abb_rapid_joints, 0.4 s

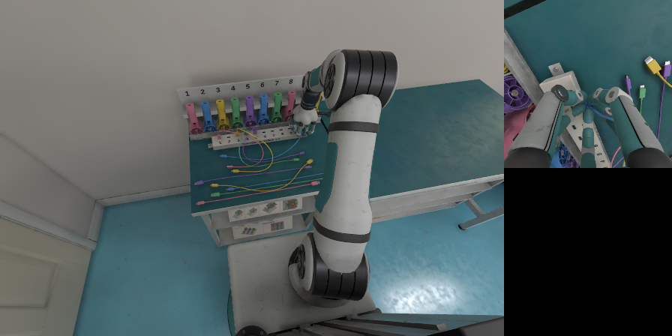R joints 16 40 89 0 51 -125, 636 -158 59, 0 0 -100, -33 94 0, 13, tips 0 -16 145, 12 -3 142, 8 11 143, -8 11 143, -11 -4 143. Torso joints 622. Base. Head -10 56. Camera 13 173 756, 55 -10 -83, -17 -99 0
MoveAbsJ [15.5,39.9,88.9,0.3,51.1,-125.0], vmax, fine, tool0;
g_MoveTo 12.5;
Set_thumb [0.0,-15.9,144.7];
Set_index [11.8,-3.2,142.4];
Set_middle [7.9,10.8,143.0];
Set_ring [-7.6,11.0,143.4];
Set_little [-11.4,-3.8,143.0];
Set_torso [621.8];
Set_base [0.0,0.0,0.0];
Set_head [-9.8,55.8];

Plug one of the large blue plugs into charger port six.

MoveAbsJ [15.1,42.0,85.4,0.3,52.4,-124.6], vmax, fine, tool0;
g_MoveTo 0.0;
Set_thumb [0.0,-12.0,142.6];
Set_index [8.8,-2.8,141.0];
Set_middle [5.5,7.5,140.6];
Set_ring [-5.2,7.2,140.7];
Set_little [-8.6,-2.9,141.0];
